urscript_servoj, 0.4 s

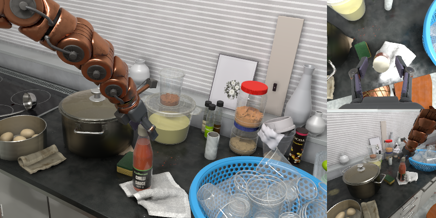R joints -14 6 -5 27 39 10 133, 588 222 216, 40 30 -87, 59 -81 0, 67. Torso joints 581. Camera 452 -641 725, 19 87 -45, 98 -19 6
servoj([-0.2456, 0.1101, -0.0906, 0.4696, 0.6853, 0.1688, 2.3224])
rq_move(78)
set_torso([0.581])

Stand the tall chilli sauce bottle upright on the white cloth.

servoj([-0.1553, 0.0714, -0.1690, 0.4459, 0.6815, 0.2654, 2.4048])
rq_move(51)
